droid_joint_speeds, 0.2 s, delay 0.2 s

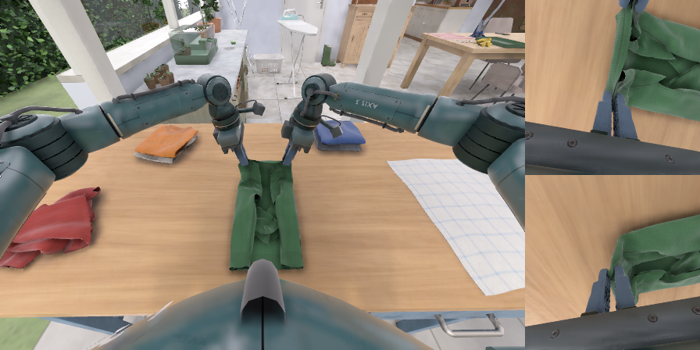R joints 90 25 -92 75 -80 77 -42, 549 -72 907, 0 25 -97, -100 -1 -1, 9. L joints 86 23 -85 75 94 -80 -39, 545 55 908, 1 -25 -97, -100 -1 0, 5. Torso joints 344. Base. Head 0 45. Camera 111 0 1275, 71 0 -70, 0 -100 0

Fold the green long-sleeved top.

[0.21, 0.24, -0.05, 0.58, 0.01, -0.04, 0.35, 0.92, 0.11, 0.22, 0.05, 0.59, -0.03, -0.05, 0.39, 0.96, -0.014, 0.000, 0.000, 0.00, 0.00, 0.00]
